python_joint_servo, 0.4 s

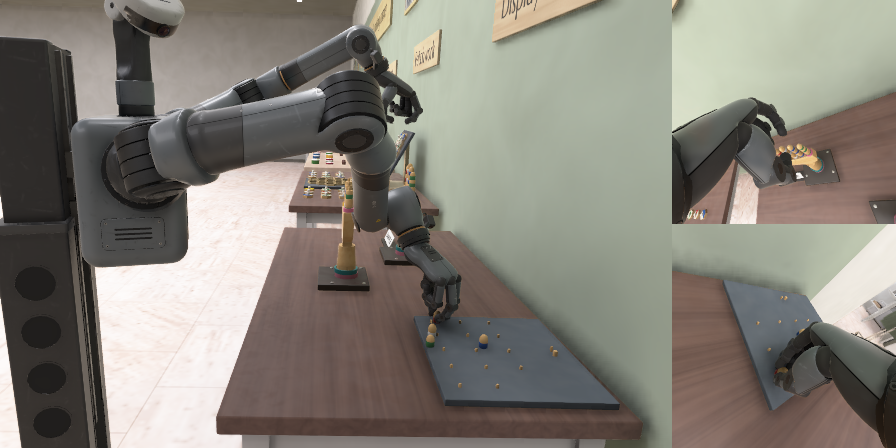R joints 101 48 -116 105 77 -81 146, 593 -183 774, 0 1 -100, 36 -93 -1, 6, tips 17 36 123, 25 58 124, 6 60 124, -13 40 63. L joints 98 65 -61 70 -98 85 -151, 658 196 1123, 0 0 -100, -100 -3 0, 14, tips 17 -25 107, 26 -68 110, 6 -44 75, -13 -40 67. Torso joints 511. Base. Camera 130 -974 1156, 29 93 -23, 96 -29 3
right.servo_j([1.766, 0.846, -2.020, 1.827, 1.346, -1.417, 2.551])
right.gripper.move(0.006)
right.move_thumb(0.017, 0.036, 0.123)
right.move_index(0.025, 0.058, 0.124)
right.move_middle(0.006, 0.060, 0.124)
right.move_ring(-0.013, 0.040, 0.063)
left.servo_j([1.710, 1.136, -1.070, 1.222, -1.714, 1.475, -2.642])
left.gripper.move(0.014)
left.move_thumb(0.017, -0.025, 0.107)
left.move_index(0.026, -0.068, 0.110)
left.move_middle(0.006, -0.044, 0.075)
left.move_ring(-0.013, -0.040, 0.067)
torso.move(0.511)
base.move(0.000, 0.000, 0.000)

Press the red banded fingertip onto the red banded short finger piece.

right.servo_j([1.827, 0.891, -1.980, 1.886, 1.366, -1.454, 2.486])
right.gripper.move(0.000)
right.move_thumb(0.018, 0.043, 0.121)
right.move_index(0.025, 0.054, 0.123)
right.move_middle(0.006, 0.056, 0.123)
right.move_ring(-0.013, 0.040, 0.059)
left.servo_j([1.710, 1.137, -1.070, 1.223, -1.714, 1.476, -2.642])
left.move_index(0.026, -0.067, 0.109)
left.move_ring(-0.013, -0.041, 0.066)
